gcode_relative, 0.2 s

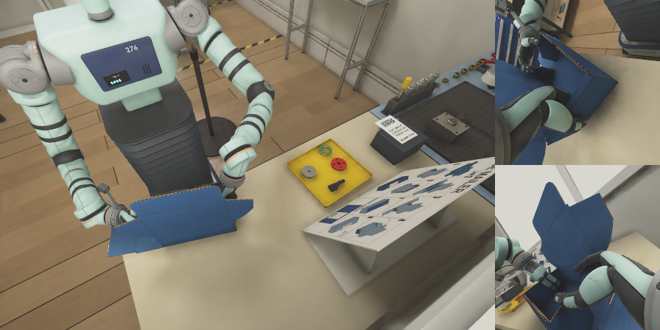R 483 -79 852, 4 99 -14, 99 -2 15, 52, tips 22 9 104, 18 73 105, 6 75 105. L 559 101 817, 37 21 -90, 19 94 30, 9, tips 12 -36 103, 18 -60 105, 3 -56 104. Base. Camera 859 9 1463, -52 26 -81, 49 87 -4

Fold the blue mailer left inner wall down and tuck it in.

T1 G91 G1 X0.2 Y0.4 Z-0.1 A0.0 B0.0 C0.0 S55.6
T2 G91 G1 X0.0 Y0.0 Z0.0 A0.0 B0.0 C0.0 S0.5
T2 M100 (thumb) 2.7 -11.4 -6.0
